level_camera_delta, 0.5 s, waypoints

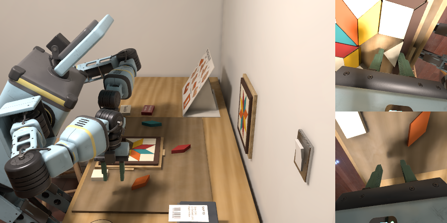R -187 700 1095, 1 100 0, 100 -1 -2, 46. L -232 736 1385, -1 100 0, -100 -1 3, 37. Base. Camera 1600, 0 39 92, 100 1 0

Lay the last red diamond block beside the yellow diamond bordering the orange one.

R500500500 L500500500500500500515 B500500500
